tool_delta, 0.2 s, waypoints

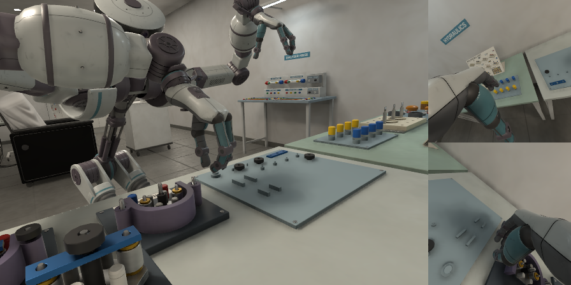R -17 161 523, -1 100 0, 70 1 -71, 19, tips 22 38 153, 34 77 155, 9 78 155. L 248 -106 1103, 0 100 0, -83 0 55, 119, tips 22 14 152, 30 -130 154, 6 -130 154. Camera 241, -2 23 97, 100 7 0

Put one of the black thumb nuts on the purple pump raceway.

R603460515500500499501t500500500i500500500m499501500 L500500500500500500500
